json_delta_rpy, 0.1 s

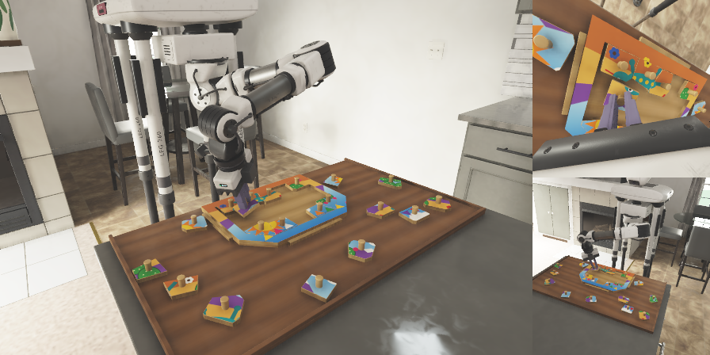R 606 -111 973, -17 30 -94, -54 77 34, 13. Base. Camera 1248 -471 1358, -76 51 -40, 57 82 -4

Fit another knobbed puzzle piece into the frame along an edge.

{"arm": {"position": {"x": -1.2, "y": -4.7, "z": -2.3}, "rotation": {"roll": -4.5, "pitch": -0.5, "yaw": 0.3}, "grip": 0.07}}
